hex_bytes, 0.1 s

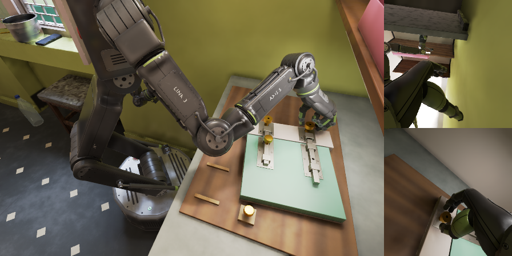R 369 471 466, -1 100 0, 94 1 -34, 32, tips 14 23 124, 24 70 125, 6 71 125, -10 42 58, -22 41 52. L -131 547 919, 47 -73 50, -76 -3 65, 96, tips 15 12 123, 21 -106 124, 4 -106 125, -13 -107 122, -28 -104 102. Base. Camera 1344, -2 72 70, 100 3 0

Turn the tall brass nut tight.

80C7F6800816803570A3C80B80F8008008008008008008008017F4833800800800800800800800800800000800800800800800800800800800800800800800800800800800800
